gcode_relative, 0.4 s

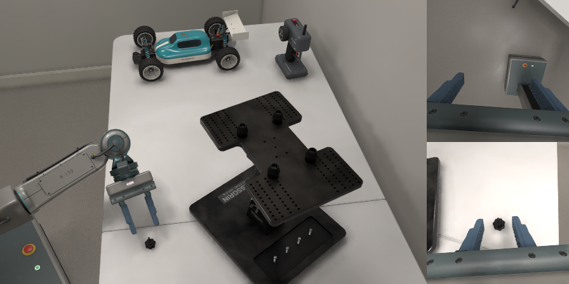R 482 -454 798, -13 -77 -62, -99 17 0, 46. L 450 379 1186, 0 0 -100, 0 -100 0, 110. Camera 300 -1018 1691, 39 56 -73, 81 -58 -1

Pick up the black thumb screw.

T1 G91 G1 X-1.0 Y-4.2 Z-6.1
